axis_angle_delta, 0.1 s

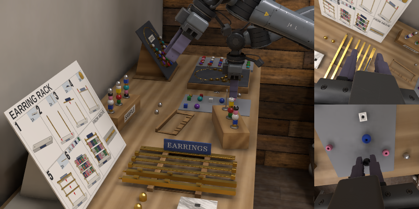R 220 -185 47, 0 0 -100, -10 -99 0, 16. L 430 302 327, 56 8 -82, 14 -99 1, 40. Base. Camera 364 1515 655, 8 -93 -36, -100 -9 1

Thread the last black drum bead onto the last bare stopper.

right position: 0.8 3.1 4.0; rotation: 0.01 -0.02 1.00 3.4; gripper: 1.0
left position: 0.0 0.0 0.0
